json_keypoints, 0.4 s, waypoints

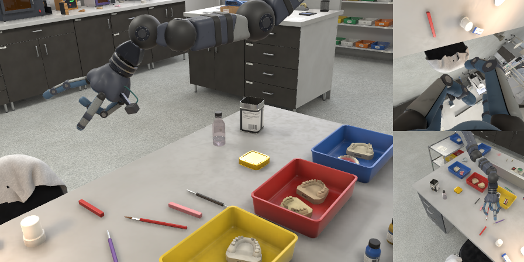R 615 -307 264, 45 -46 -77, 54 -55 64, 54, tips 0 28 101, 28 0 146, 0 98 141, -28 0 146. Camera 1025 466 600, -64 -64 -41, -69 72 -5
{"arm": {"points": [560.6, -252.3, 356.3, 594.7, -286.9, 240.5, 634.3, -327.4, 287.9], "thumb": [0.0, 28.1, 101.0], "index": [27.6, 0.0, 146.3], "middle": [0.0, 98.0, 140.7], "ring": [-27.6, 0.0, 146.3]}}

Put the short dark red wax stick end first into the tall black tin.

{"arm": {"points": [561.0, -252.1, 261.9, 595.0, -286.4, 146.0, 634.9, -327.2, 193.6], "thumb": [0.0, 27.9, 100.2], "index": [27.2, 0.0, 147.1], "middle": [0.0, 98.6, 140.8], "ring": [-27.2, 0.0, 147.1]}}
